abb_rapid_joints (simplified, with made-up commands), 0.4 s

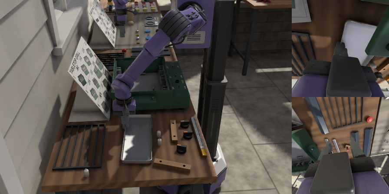R joints 147 43 21 125 -48 -63 66, 415 -245 196, 0 0 -100, 0 -100 0, 60. L joints 137 65 -4 109 -73 -44 -55, 372 449 17, 0 0 -100, -100 3 0, 2. Torso joints 807. Base. Camera 276 1476 814, 0 -84 -53, -100 1 -2
T_ROB_R: MoveAbsJ [147.3,43.1,21.4,124.6,-48.3,-62.9,65.9], v10, fine, tool0;
T_ROB_R: g_MoveTo 60.0;
T_ROB_L: MoveAbsJ [136.5,65.0,-4.2,108.6,-73.4,-43.7,-55.2], v10, fine, tool0;
T_ROB_L: g_MoveTo 2.3;
Set_torso [807.2];
Set_base [0.0,0.0,0.0];

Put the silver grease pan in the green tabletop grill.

T_ROB_L: MoveAbsJ [161.8,60.8,-22.9,110.9,-58.6,-49.8,-67.3], v300, fine, tool0;
T_ROB_L: g_MoveTo 0.0;
Set_base [0.1,0.0,0.0];
